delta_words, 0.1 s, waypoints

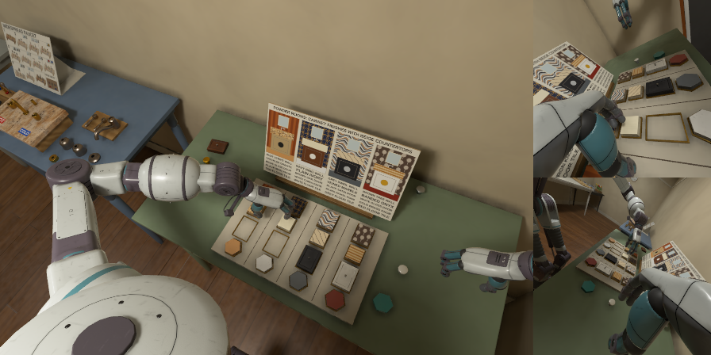R 412 940 235, 0 100 -1, -83 1 55, 70, tips 22 12 153, 34 103 155, 9 103 154. L -113 1063 511, 0 100 0, -100 0 -2, 75, tips 21 -10 153, 34 -105 155, 9 -106 155. Base. Camera 1143, -11 84 53, 99 13 0

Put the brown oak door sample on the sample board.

R left 1 tipaway 0 open 1t500500500i500501500m500500500 L left 28 away 44 ccw 8 open 1t500500500i500499500m500500500 B499499500
